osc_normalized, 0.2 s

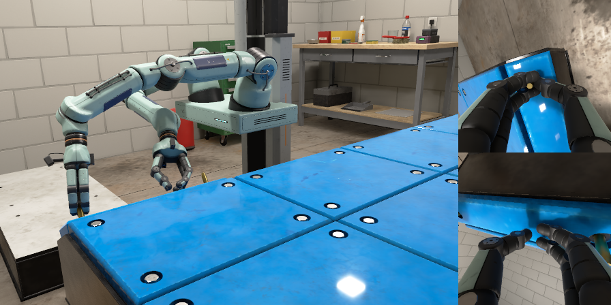R 573 416 37, 36 75 -56, -93 28 -22, 7, tips 0 -16 177, 15 13 175, -15 14 178. L 861 416 40, 21 49 -85, -22 -82 -53, 0, tips 0 9 174, 15 0 173, -15 1 173. Camera 1136 1496 483, -56 -78 -28, -80 59 -3

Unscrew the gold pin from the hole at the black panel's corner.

[-0.004, 0.005, 0.000, 0.000, 0.000, 0.001, 0.62, 0.000, 0.000, 0.000, 0.000, -0.007, 0.000, 0.000, 0.000, 0.000, -0.002, 0.004, 0.003, -0.119, -0.255, 0.450, 1.00, 0.000, 0.000, 0.000, 0.000, 0.000, 0.000, 0.000, 0.000, 0.000]
